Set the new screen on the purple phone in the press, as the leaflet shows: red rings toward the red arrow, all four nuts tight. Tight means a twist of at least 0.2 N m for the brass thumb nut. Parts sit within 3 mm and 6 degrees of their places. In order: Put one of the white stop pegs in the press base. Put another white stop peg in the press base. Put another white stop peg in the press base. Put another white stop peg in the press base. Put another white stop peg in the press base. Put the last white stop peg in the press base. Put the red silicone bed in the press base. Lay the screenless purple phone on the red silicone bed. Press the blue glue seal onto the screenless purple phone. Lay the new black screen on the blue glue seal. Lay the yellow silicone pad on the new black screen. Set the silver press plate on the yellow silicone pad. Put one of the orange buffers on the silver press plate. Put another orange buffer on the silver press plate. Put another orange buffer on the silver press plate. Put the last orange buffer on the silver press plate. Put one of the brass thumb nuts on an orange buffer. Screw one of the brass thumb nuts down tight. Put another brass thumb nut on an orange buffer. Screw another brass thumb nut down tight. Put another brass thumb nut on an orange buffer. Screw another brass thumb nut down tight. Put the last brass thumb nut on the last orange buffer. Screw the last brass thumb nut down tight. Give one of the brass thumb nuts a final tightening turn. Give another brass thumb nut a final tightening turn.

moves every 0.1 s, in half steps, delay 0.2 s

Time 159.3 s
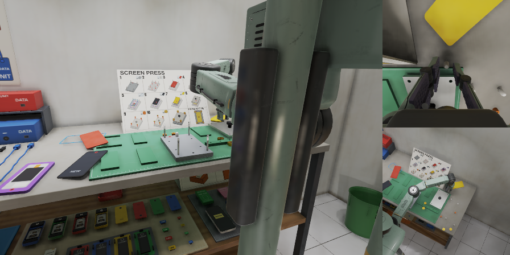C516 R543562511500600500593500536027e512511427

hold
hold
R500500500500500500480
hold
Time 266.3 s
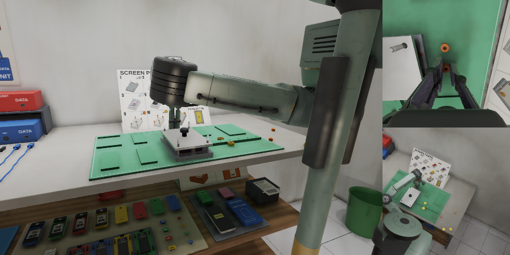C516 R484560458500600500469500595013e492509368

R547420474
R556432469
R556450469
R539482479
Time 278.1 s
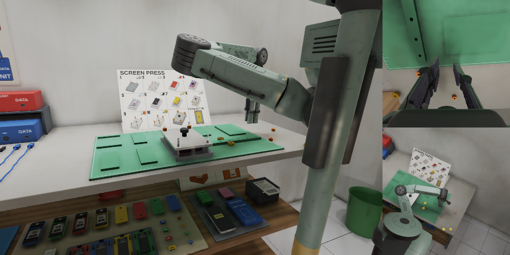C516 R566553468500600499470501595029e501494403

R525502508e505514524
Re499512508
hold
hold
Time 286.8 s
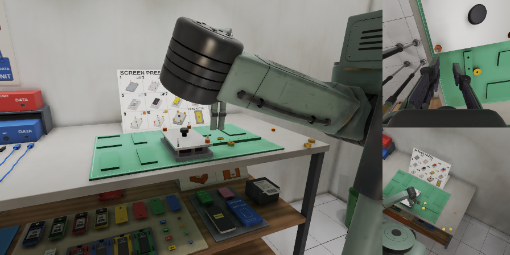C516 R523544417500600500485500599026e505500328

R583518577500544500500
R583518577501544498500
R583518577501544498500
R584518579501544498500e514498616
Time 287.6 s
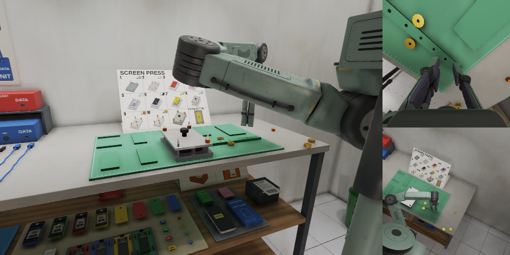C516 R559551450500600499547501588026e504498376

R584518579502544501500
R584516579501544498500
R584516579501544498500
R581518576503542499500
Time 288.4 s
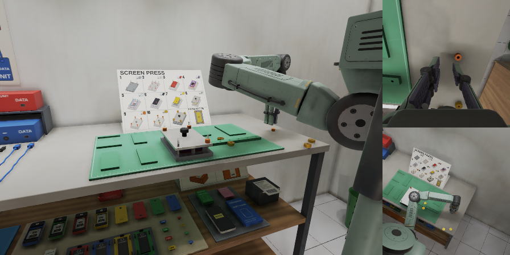C516 R594558482500600499590501543026e527504419

hold
R497500501503500499500
hold
R500502500
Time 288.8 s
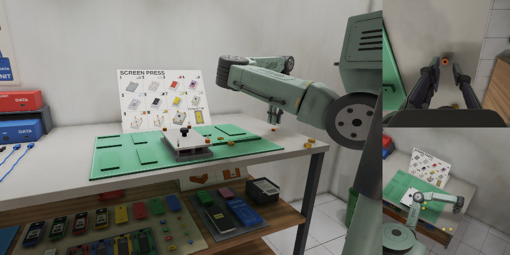C516 R598559486499600499593501537026e533505424

R498518499
R496536500
R494540500
R498534499
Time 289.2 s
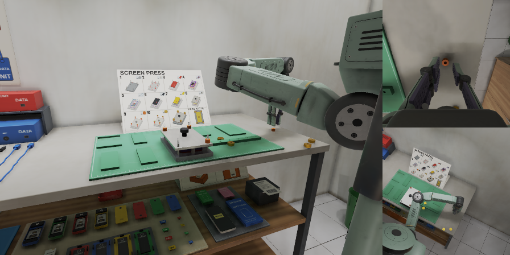C516 R597561486499600500593500537026e532506424

R500520500
R500508500
hold
R498500499500500500483
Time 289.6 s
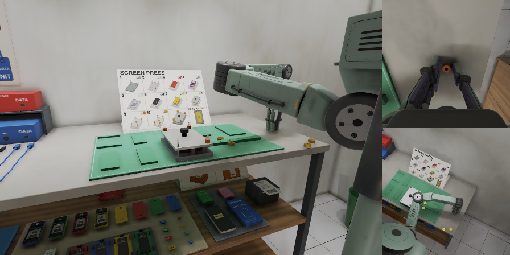C516 R597567486500600500593500537026e532509424

hold
R500500500
hold
hold
hold
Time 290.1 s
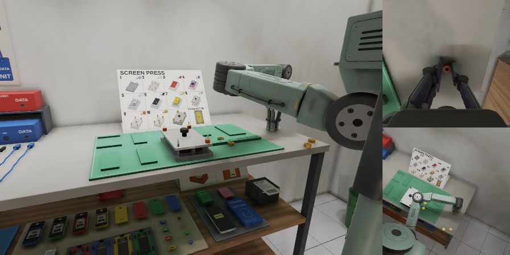C516 R597567486500600500593500537016e531509424

hold
R500500500500500500495
hold
hold
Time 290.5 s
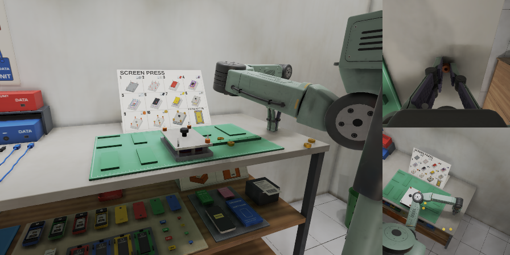C516 R597567486500600500593500537013e531509424

hold
hold
R490482492
R477466482500498500500
R449464460500494500500
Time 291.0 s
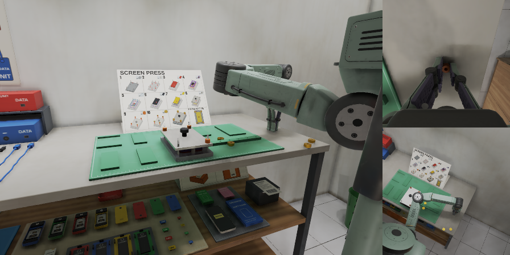C516 R597567486500600500593500537013e531509424

R427474440498492499500
R416480431498490499500
R414480429498490499500
R414480429498490499500
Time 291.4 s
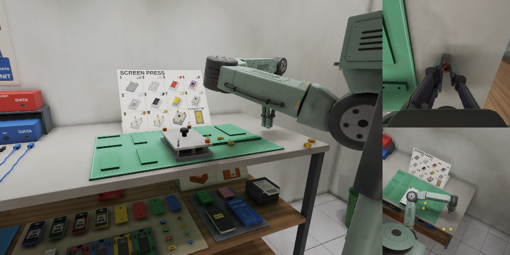C516 R585560476500600500591500541013e523506415

R413480428497490501500
R411480427497490501500
R411478427497492501500
R413478428498492499500
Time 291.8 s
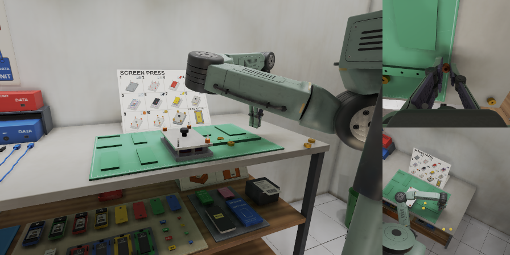C516 R567556461500600500588500547013e510504396

R411480427500490500500
R413480428500490500500
R413480428497490501500e490484392
R412480430497490501500e500468388
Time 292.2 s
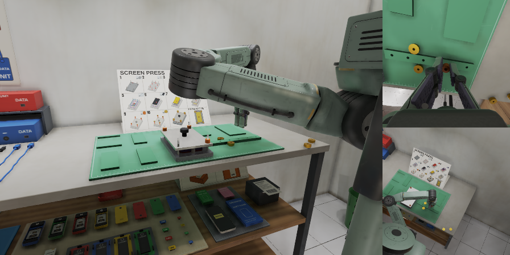C516 R549552446500600501585499553013e501505373

R414480431497490501500e505478396
R413478428498490499500e506498399
R413478428500490500500e512502406
R413478428500490500500e525478407
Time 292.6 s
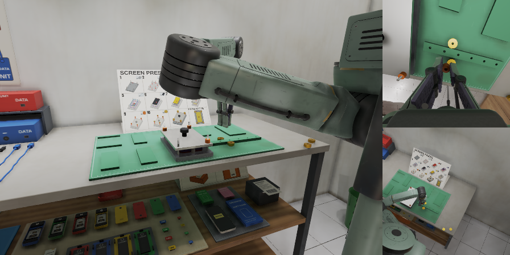C516 R530547431500600500581500559013e500501350

R413480428497490501500e529476412
R411480427497490501500e527488422
R414480431499492502500
R414480431499492502500e523504438
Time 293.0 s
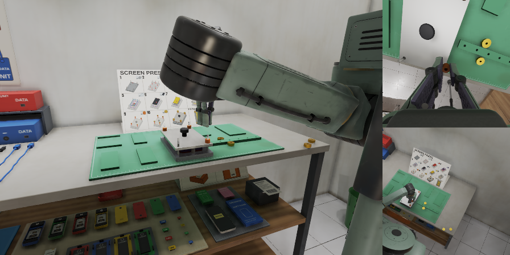C516 R512543416500600500576500565013e505499330

R420484435500490500500e532476448
R444500456e526476463
R469516475499496502500
R490518492
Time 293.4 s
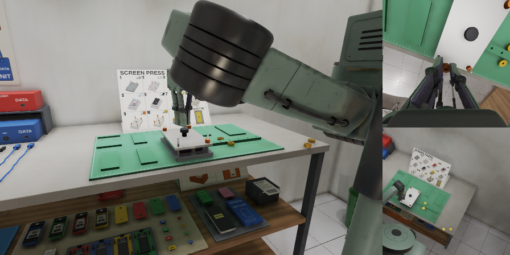C516 R494539402500600500572500570013e510498317

hold
hold
hold
hold
R499516502
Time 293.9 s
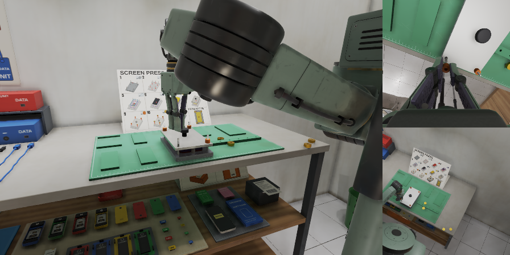C516 R492542401499600500571500570013e511498314

R500532500
R500538500
R500532500
R502530501
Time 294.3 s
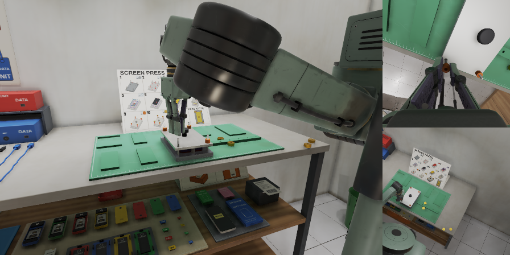C516 R492546401500600500571500570013e511499314

R500526500
R500526500
R500524500
hold
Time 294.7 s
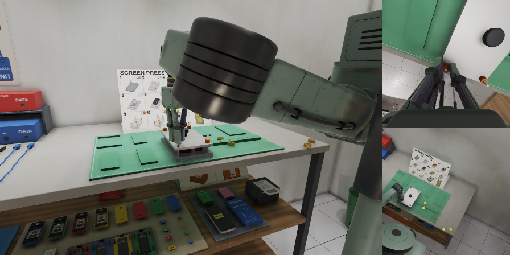C516 R492552401500600500571500570013e510503313

R500504500
R500500500
hold
R500500500500500500514
R500500500500500500513
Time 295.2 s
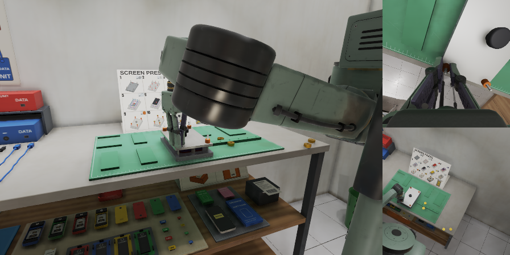C516 R492554401500600500571500570013e510504313

hold
hold
hold
hold
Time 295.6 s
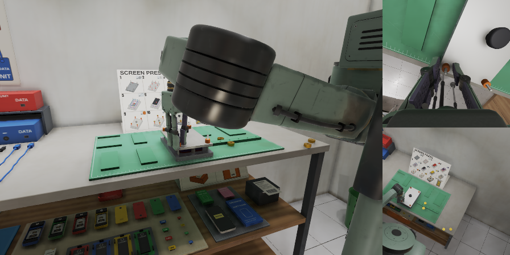C516 R492554401500600500571500570026e510504313

R500478500
R502454501500496500512
R515438510500476500500
R532444522500450500500
R553464534500420500500e512436524
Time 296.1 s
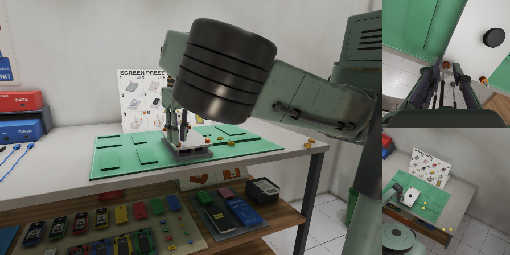C516 R492550401499600500571500571028e511502313

R567488542500398500500e510440530
R571502544501392498500e497470533
R567506542501394498500e485496537
R567510542501394498500e482504540
